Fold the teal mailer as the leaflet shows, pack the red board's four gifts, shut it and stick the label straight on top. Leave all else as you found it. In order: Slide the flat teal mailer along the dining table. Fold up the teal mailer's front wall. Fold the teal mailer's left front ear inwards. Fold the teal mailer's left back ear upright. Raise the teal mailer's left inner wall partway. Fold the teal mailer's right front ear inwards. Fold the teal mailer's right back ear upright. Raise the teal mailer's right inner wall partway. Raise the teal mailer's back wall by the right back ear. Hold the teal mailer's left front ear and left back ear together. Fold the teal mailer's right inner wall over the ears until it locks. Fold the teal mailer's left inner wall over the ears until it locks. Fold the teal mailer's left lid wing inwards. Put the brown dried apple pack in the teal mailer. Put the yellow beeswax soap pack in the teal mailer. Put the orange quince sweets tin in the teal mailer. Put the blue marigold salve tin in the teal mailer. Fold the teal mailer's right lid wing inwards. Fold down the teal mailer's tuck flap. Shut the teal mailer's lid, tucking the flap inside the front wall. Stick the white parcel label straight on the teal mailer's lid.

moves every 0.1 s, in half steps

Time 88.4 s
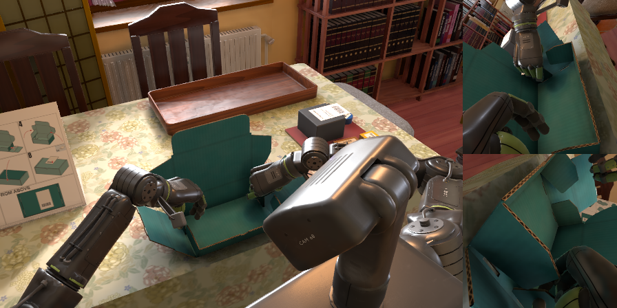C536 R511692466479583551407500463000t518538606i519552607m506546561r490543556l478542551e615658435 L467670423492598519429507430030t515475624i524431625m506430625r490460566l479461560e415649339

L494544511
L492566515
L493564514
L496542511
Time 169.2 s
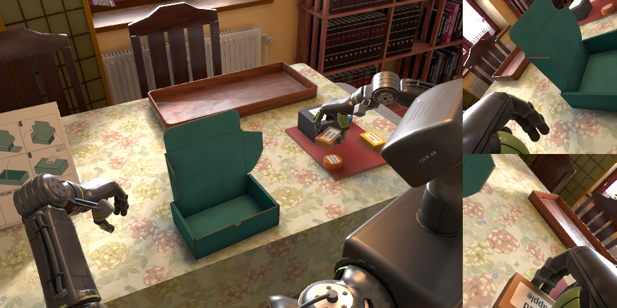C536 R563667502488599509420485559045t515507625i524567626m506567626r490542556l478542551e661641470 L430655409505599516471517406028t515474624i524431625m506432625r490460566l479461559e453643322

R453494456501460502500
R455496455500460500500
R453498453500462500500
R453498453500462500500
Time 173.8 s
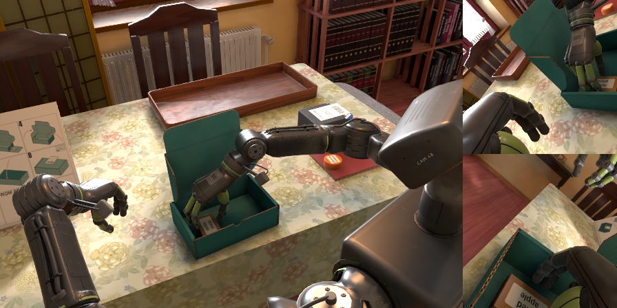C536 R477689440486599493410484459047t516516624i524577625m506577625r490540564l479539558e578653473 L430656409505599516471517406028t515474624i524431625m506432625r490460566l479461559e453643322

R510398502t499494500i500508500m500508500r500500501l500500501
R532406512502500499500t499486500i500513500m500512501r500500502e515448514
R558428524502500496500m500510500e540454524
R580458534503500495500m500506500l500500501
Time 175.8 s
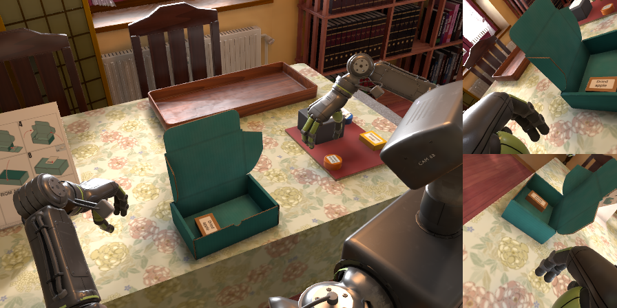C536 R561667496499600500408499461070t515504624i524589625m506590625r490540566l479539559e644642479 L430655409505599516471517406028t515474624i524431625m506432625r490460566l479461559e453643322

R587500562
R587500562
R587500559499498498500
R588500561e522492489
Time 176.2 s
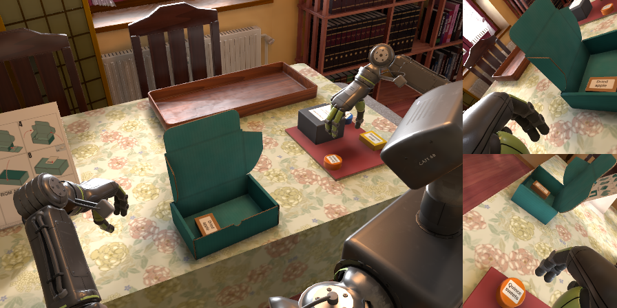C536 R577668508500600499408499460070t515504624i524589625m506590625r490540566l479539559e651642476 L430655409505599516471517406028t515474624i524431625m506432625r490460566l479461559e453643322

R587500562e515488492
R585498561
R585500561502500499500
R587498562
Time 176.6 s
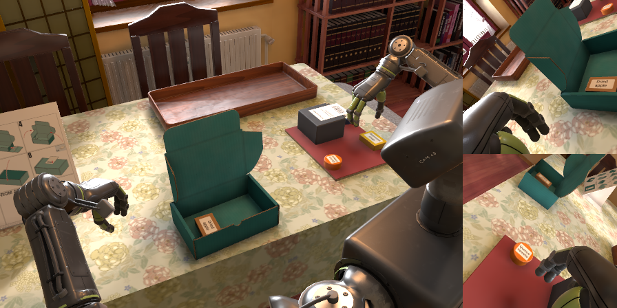C536 R599668524499600499408499460070t515504624i524589625m506590625r490540566l479539559e653641475 L430655409505599516471517406028t515474624i524431625m506432625r490460566l479461559e453643322

R581498556
R549498534
hold
R499496498502498499500
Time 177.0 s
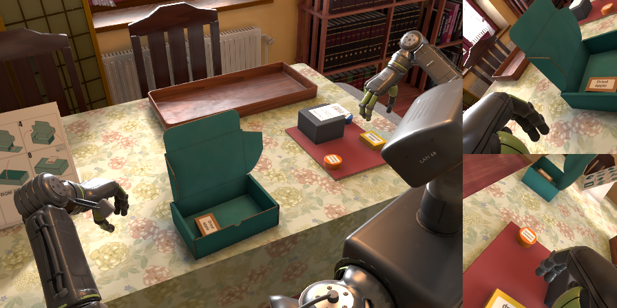C536 R608668530499600500409499460070t515504624i524589625m506590625r490540566l479539559e650640476 L430655409505599516471517406028t515474624i524431625m506432625r490460566l479461559e453643322

hold
hold
R502540499502502499500
R503580500
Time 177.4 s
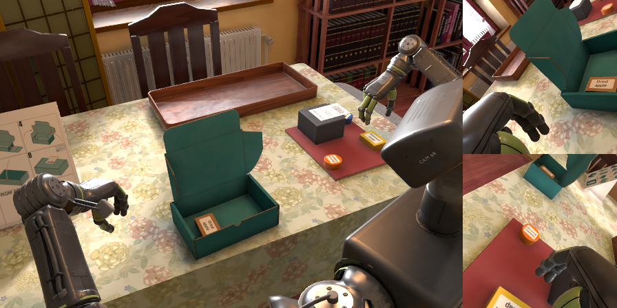C536 R608674530500600500408501460070t515504624i524589625m506590625r490540566l479539559e651641476 L430655409505599516471517406028t515474624i524431625m506432625r490460566l479461559e453643322

R503592500500502500500
R502584499
R502568499500502500500
R502546499
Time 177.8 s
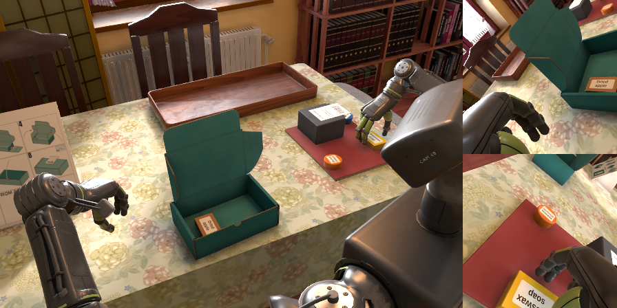C536 R608691530501600500408500461070t515504624i524589625m506590625r490540566l479539559e653647474 L430655409505599516471517406028t515474624i524431625m506432625r490460566l479461559e453643322

R499522498
R499506498
hold
Rt500506500i500495500m500495500
hold
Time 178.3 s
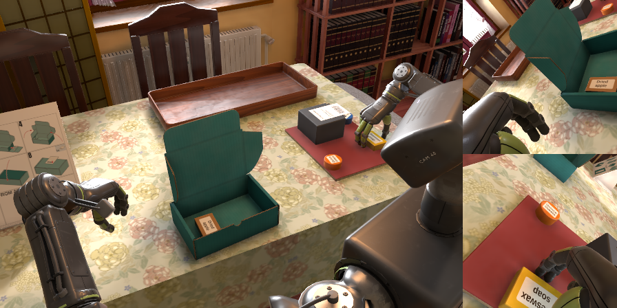C536 R608693530500600500408500461069t515505624i524589625m506589625r490540566l479539559e653648474 L430655409505599516471517406028t515474624i524431625m506432625r490460566l479461559e453643322

Rt500506500i500495500m500495500
Rt500505500i500495500m500495500
Rt500505500i500495500m500495500
Ri500495500m500495500
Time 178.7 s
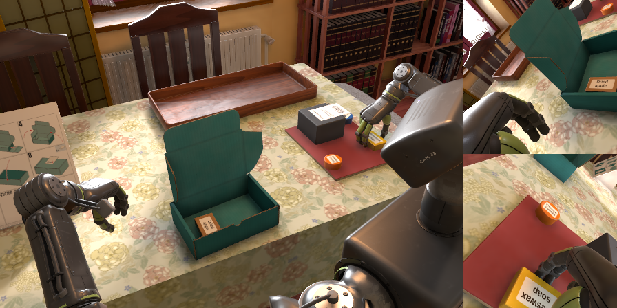C536 R608693530500600500408500461055t515512624i524582625m506582625r490540566l479539559e653648474 L430655409505599516471517406028t515474624i524431625m506432625r490460566l479461559e453643322

Rt500504500i500495500m500495500
Rt500504500i500495500m500495500
Rt500499500i500495500m500495500
Rt500503500i500499500m500499500
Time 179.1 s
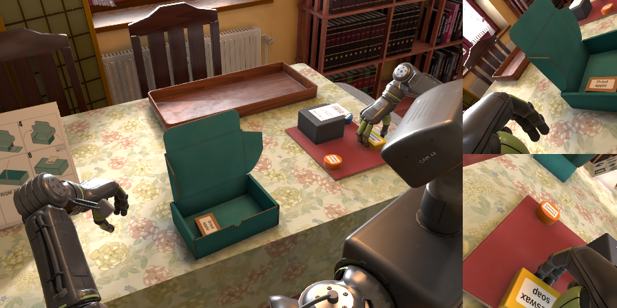C536 R608693530500600500408500461049t515513624i524577626m506577626r490540566l479539559e653648474 L430655409505599516471517406028t515474624i524431625m506432625r490460566l479461559e453643322

Rt501508499i500498499m500498499r500500499l500500499
Rt501514499i500497500m500497499r500500497l501500497
hold
Rt501512499i499493500m500494499r500500497
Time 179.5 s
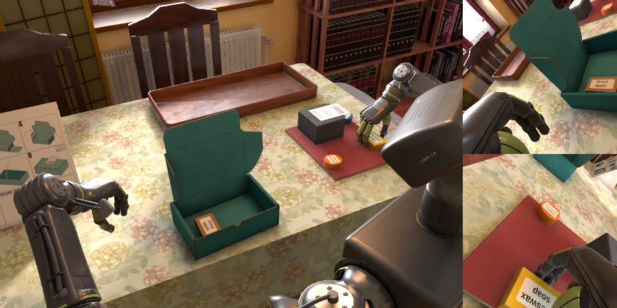C536 R608693530500600500408500461047t515516624i524578626m506578625r490540563l479539557e653648474 L430655409505599516471517406028t515474624i524431625m506432625r490460566l479461559e453643322

Rr500500497l501501498
Ri499493499l501500498
Rr500500497l500500498
Rr500500497l500500498
hold
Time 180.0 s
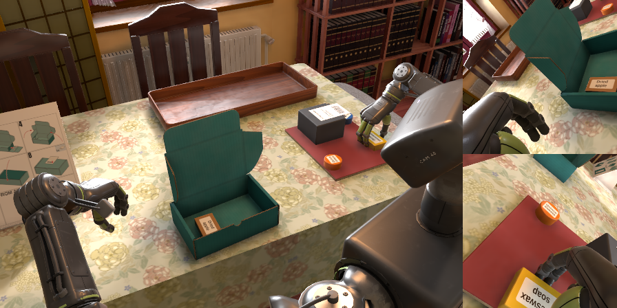C536 R608693530500600500408500461047t515515624i524577626m506578625r490540559l479540553e653648474 L430655409505599516471517406028t515474624i524431625m506432625r490460566l479461559e453643322

Rr500501497l500501498
hold
hold
R502450499r500501499l500501499e500478503
R500404497
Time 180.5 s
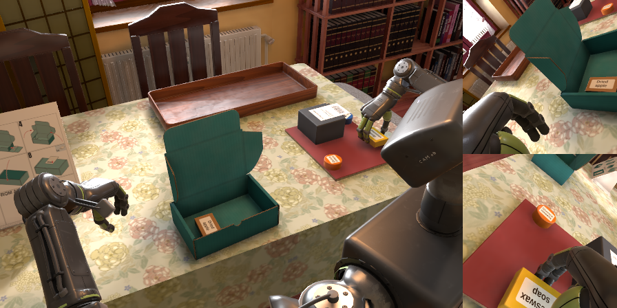C536 R608690531501600500408500461047t515515624i524577626m506578625r490541557l478541552e653646474 L430655409505599516471517406028t515474624i524431625m506432625r490460566l479461559e453643322

R491386489
R476398479r499501499l500501499
R449428460
R424464444
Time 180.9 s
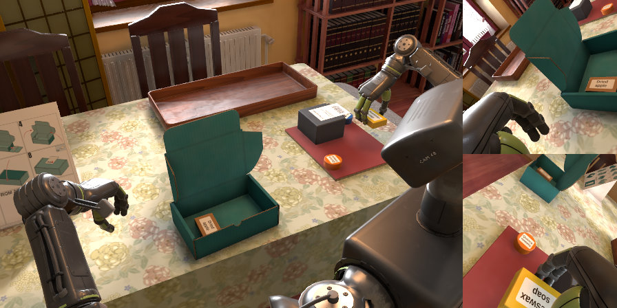C536 R600669525501600500408501461047t515515624i524577626m506577625r490542556l478542551e653641475 L430655409505599516471517406028t515474624i524431625m506432625r490460566l479461559e453643322

R414486435
R412494433e503498500
R412496433
R409496433
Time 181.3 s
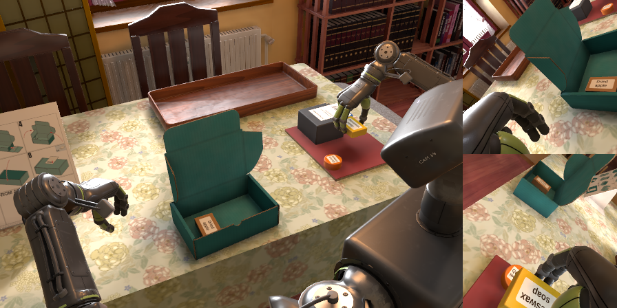C536 R580668511501600500408501461047t515515624i524577626m506577625r490542556l478542551e653641475 L430655409505599516471517406028t515474624i524431625m506432625r490460566l479461559e453643322

R409496433
R411496435
R412496433
R412496433t500512498r500501500
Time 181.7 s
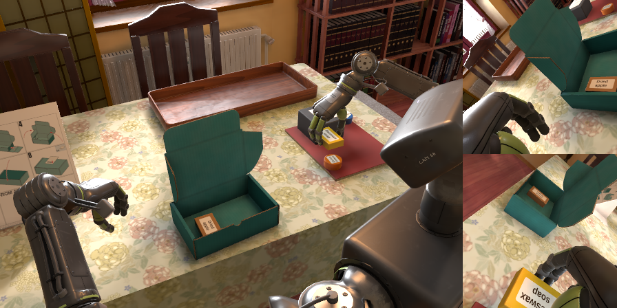C536 R563667498501600500408501461047t515515624i524577626m506577625r490542556l478542551e646642478 L430655409505599516471517406028t515474624i524431625m506432625r490460566l479461559e453643322

R412496433e454496517
R415496431
R421498425
R427500420
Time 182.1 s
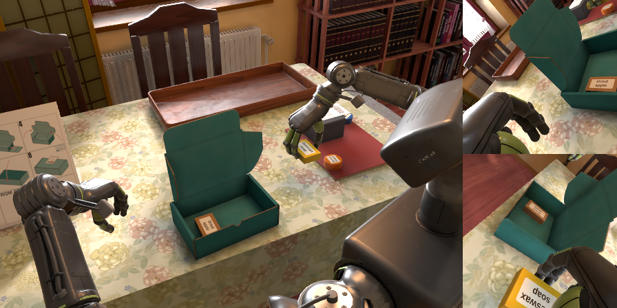C536 R542667481501600500408501461047t515515624i524577626m506578625r490543556l478542551e634642482 L430655409505599516471517406028t515474624i524431625m506432625r490460566l479461559e453643322

R433502415
R435504411e438494509
R429504419e429492507
R420500430e416490504
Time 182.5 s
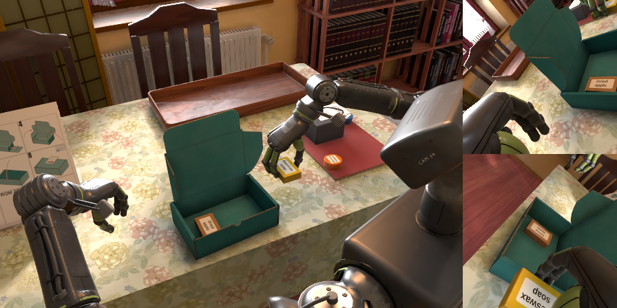C536 R526668463501600500408501461047t515515624i524577626m506578625r490543556l478542551e620641484 L430655409505599516471517406028t515474624i524431625m506432625r490460566l479461559e453643322

R409500442501498502500
R404500448
R402500453
R404500454498498501500
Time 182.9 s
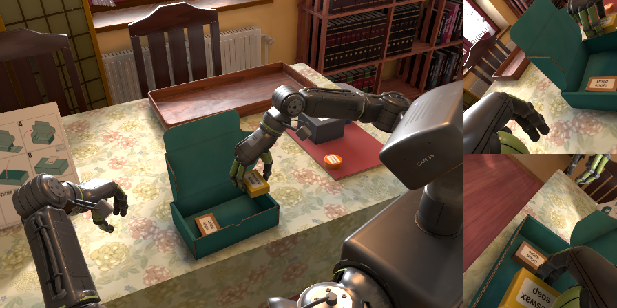C536 R504669452501600500408501460047t515515624i524577626m506578625r490543556l478542551e598640482 L430655409505599516471517406028t515474624i524431625m506432625r490460566l479461559e453643322

R404500454
R404502454501498502500e405492461
R406512457501498502500e411496456
R415528460500498503500e419508456
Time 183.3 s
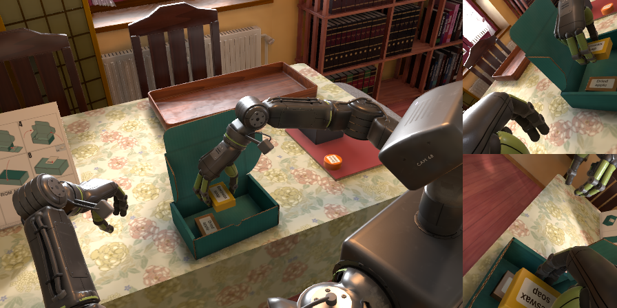C536 R483672442501600500409501458047t515515624i524577626m506578625r490543556l478542551e577638474 L430656409505599516471517406028t515474624i524431625m506432625r490460566l479461559e453643322

R445560474e452526470
R475584490
R494580500
R501554502
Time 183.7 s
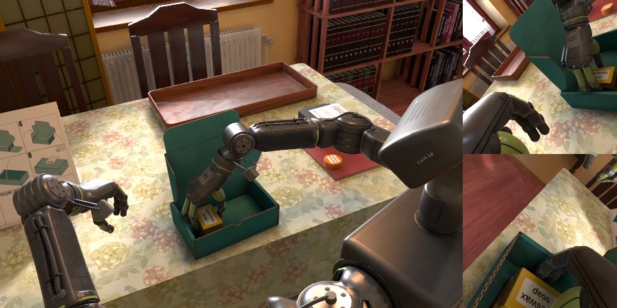C536 R477688439501600500409501458047t515515624i524577626m506578625r490543556l478542551e570646469 L430656409505599516471517406028t515474624i524431625m506432625r490460566l479461559e453643322

R503526500
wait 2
R503500500
Rt501509499i500496499m500496499
Rt500503500i500498500m500498500
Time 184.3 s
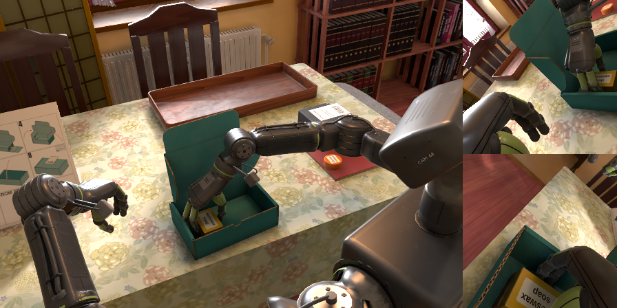C536 R477690439500600500409500458047t515515624i524577626m506577625r490543556l478542551e571648469 L430655409505599516471517406028t515474624i524431625m506432625r490460566l479461559e453643322

Rt500499500i500501500m500501500
Rt500497500i500503500m500503500
Rt500496500i500505500m500505500
Rt500496500
Rt500498500
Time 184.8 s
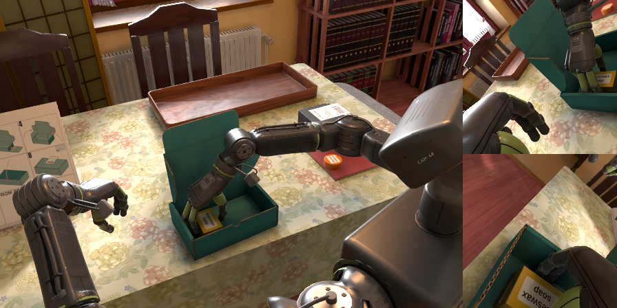C536 R477690439500600500409500458056t514511624i524583626m506582626r490543556l478542551e571648469 L430656409505599516471517406028t515474624i524431625m506432625r490460566l479461559e453643322

Rt500499500m500502500
Rm500502500
hold
R502492499
R502468499
R503440500t500494500i500506500m500507500r500499502l500499501
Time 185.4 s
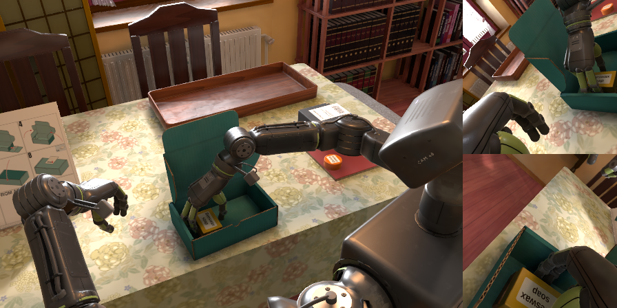C536 R477687439500600500409500458058t514510624i524583626m506584626r490543556l478542551e571647469 L430656409505599516471517406028t515474624i524431625m506432625r490460566l479461559e453643322

R511416504t500491500i500509500m500509500r500497503l501497503
R524410509r500499505l500499504
R551430522m500503500r500499503l501498504e537464524
R577460533t501499500r500501505l501499506e566480538
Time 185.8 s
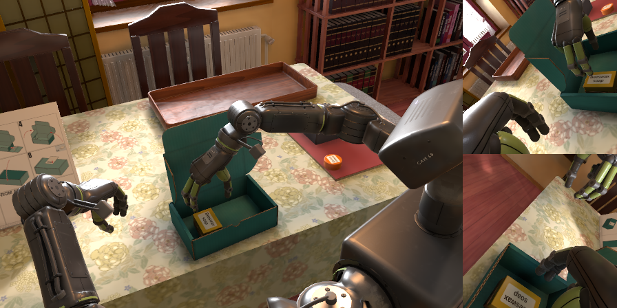C536 R482671441500600500409500458075t514502624i524592626m507592626r490541560l478540554e574639472 L430656409505599516471517406028t515474624i524431625m506432625r490460566l479461559e453643322

R592482541500502500500r500499505
R595492544r500499505
R596498543499502498500
R595500542499502498500
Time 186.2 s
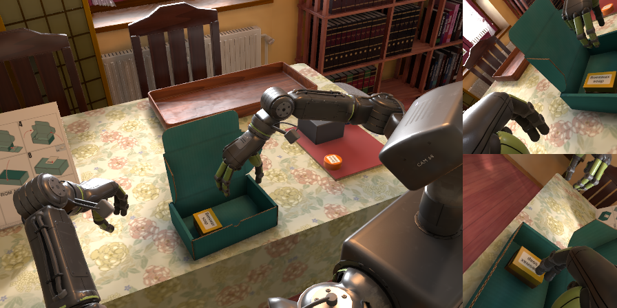C536 R500668450500600500409500459075t515502624i524592626m507592626r490540565l479539559e594640481 L430655409505599516471517406028t515474624i524431625m506432625r490460566l479461559e453643322

R595500542e592502520
R595498544502502499500e593500512
R593498549e594506508
R587498554499504498500e589506502
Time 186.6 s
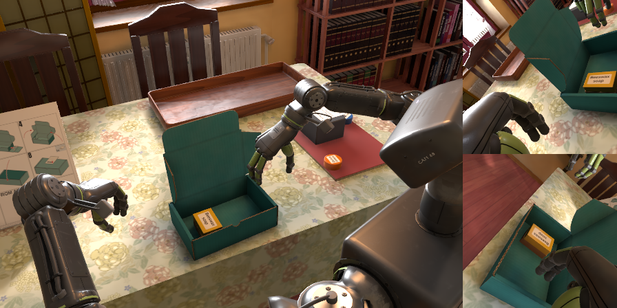C536 R522669461500600501408500461075t515502624i524592626m507592626r490540566l479539559e615641484 L430655409505599516471517406028t515474624i524431625m506432625r490460566l479461559e453643322

R578494565499512498500
R572492576500518500500
R566496581500522500500
R564496579500522500500
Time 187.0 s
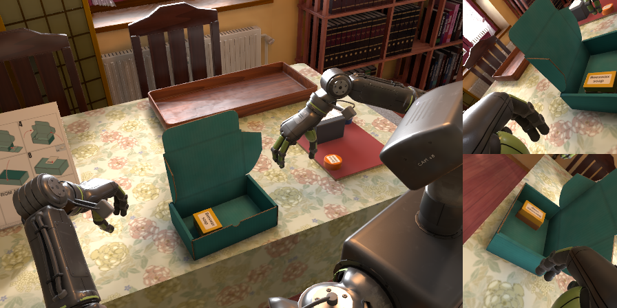C536 R537668474500600500405500470075t515502624i524592626m507592626r490540566l479539559e632642482 L430655409505599516471517406028t515474624i524431625m506432625r490460566l479461559e453643322

R569496575499522498500
R575498570500524500500
R582500563502524499500e573494474
R584502559502522499500e570492471
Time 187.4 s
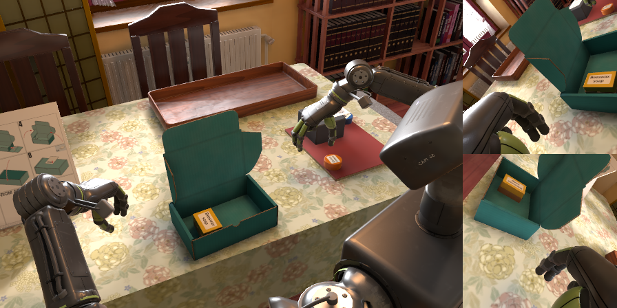C536 R554668492500600500401500489075t515502624i524592626m507592626r490540566l479539559e647642478 L430655409505599516471517406028t515474624i524431625m506432625r490460566l479461559e453643322

R586502558500522500500
R579504553500520500500
R549500532500512500500
R518498511
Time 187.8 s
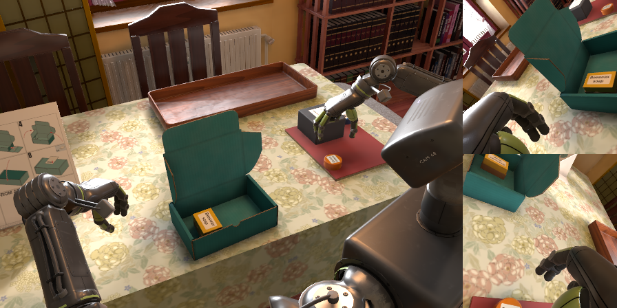C536 R570668502500600500400500503075t515502624i524592626m507592626r490540566l479539559e658641472 L430655409505599516471517406028t515474624i524431625m506432625r490460566l479461559e453643322

hold
hold
R499538498502502499500
R498578501
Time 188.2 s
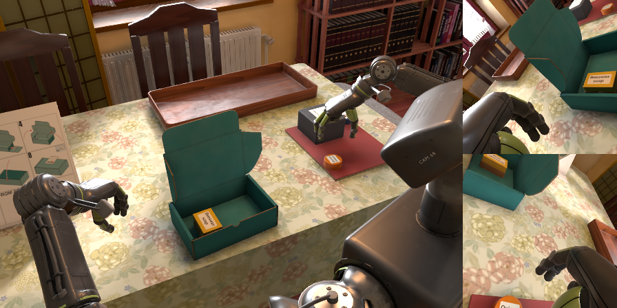C536 R570669503500600500400500503075t515502624i524592626m507592626r490540566l479539559e658642472 L430655409505599516471517406028t515474624i524431625m506432625r490460566l479461559e453643322

R501592502
R501586502
R500568500
R502548499
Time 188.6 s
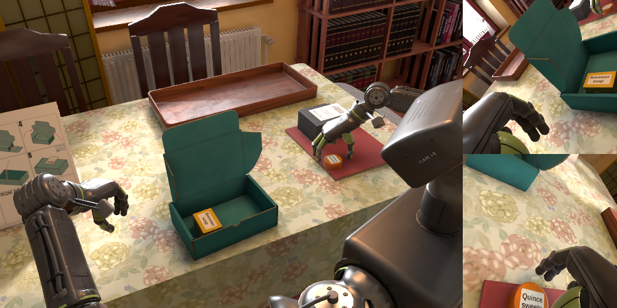C536 R570690503501600500400501504075t515502624i524592626m507592626r490540566l479539559e660645471 L430655409505599516471517406028t515474624i524431625m506432625r490460566l479461559e453643322

R502524499
hold
hold
Rt500506500i500496500m500495500
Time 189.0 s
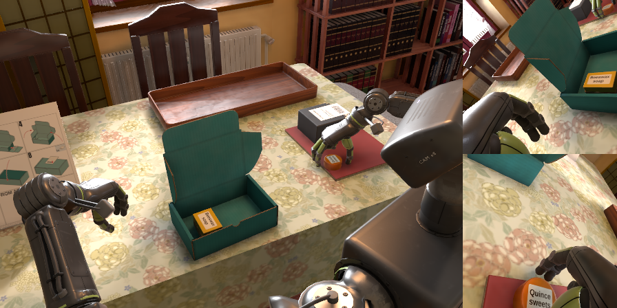C536 R570693503501600501400501504075t515502624i524592626m507592626r490540566l479539559e660646470 L430655409505599516471517406028t515474624i524431625m506432625r490460566l479461559e453643322

hold
Ri500496500
Rt500505500i500496500m500495500
Rt500505500i500496500m500495500
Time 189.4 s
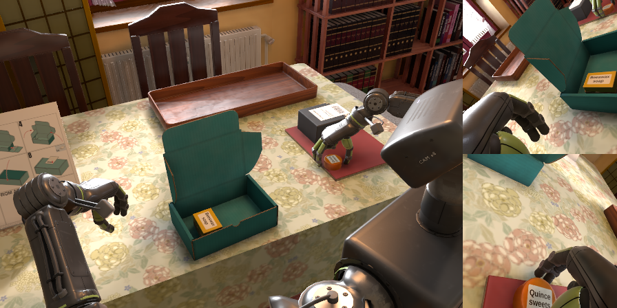C536 R570693503501600501400501504064t515508624i524587626m506586626r490540566l479539559e660646470 L430655409505599516471517406028t515474624i524431625m506432625r490460566l479461559e453643322

Ri500496500m500495500
Rt500504500i500496500m500495500
Rt500504500i500496500m500494500
Rt500504500i500495500m500494500
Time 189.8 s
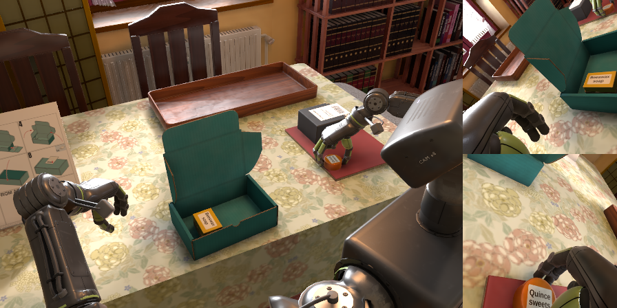C536 R570693503501600501400501504052t515513624i524581626m506579626r490540566l479539559e660646470 L430655409505599516471517406028t515474624i524431625m506432625r490460566l479461559e453643322

Rt500504500i500495500m500494500
Rt500499500i500495500m500499500
Ri500495500m500500499
Rt500502500i500499500m500497499
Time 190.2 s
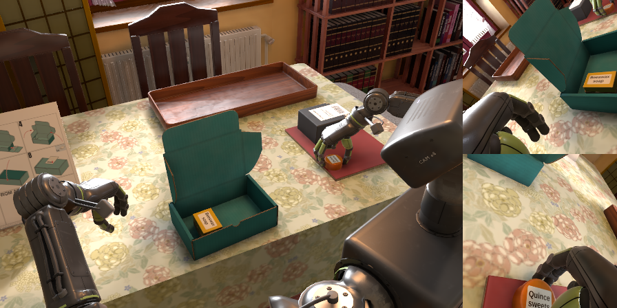C536 R570693503501600501400501504050t515512624i524577626m506577626r490540566l479539559e660646470 L430655409505599516471517406028t515474624i524431625m506432625r490460566l479461559e453643322

Rt500509500i500498500m500495499r500500499l500500499
Rt500514499i499497499m500493499r500500497l500500497
Ri499495499l501500497
Rt501513498i499494499m500492498r500500497
Rr500500497l501501497
hold
